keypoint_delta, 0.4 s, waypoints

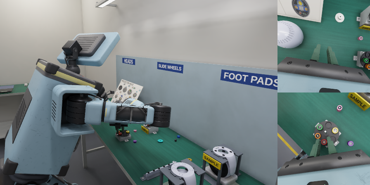R -113 516 1049, 3 89 45, 100 1 -8, 23. L -194 484 1296, 45 87 21, 43 0 -90, 23. Base. Camera 578, 0 24 97, 100 -1 0

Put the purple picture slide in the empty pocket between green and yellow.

R545466492467506476488506499 L499500500501499500501499500 B500501500
